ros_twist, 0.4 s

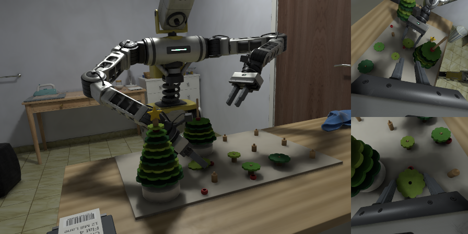R 515 -119 32, 10 68 -73, 99 -9 6, 73. L 462 57 196, 18 -68 -71, -97 -26 0, 29. Base. Camera 1219 -460 377, -91 34 -24, 37 93 -6

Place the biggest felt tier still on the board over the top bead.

right_twist: {linear: {x: 0.001, y: -0.001, z: -0.004}, angular: {x: 0.01, y: 0.00, z: 0.00}}
right_gripper: {position: 0.070}
left_twist: {linear: {x: 0.000, y: 0.000, z: 0.000}, angular: {x: 0.00, y: 0.00, z: 0.00}}
left_gripper: {position: 0.029}
cmd_vel: {linear: {x: 0.000, y: 0.000}, angular: {z: 0.000}}
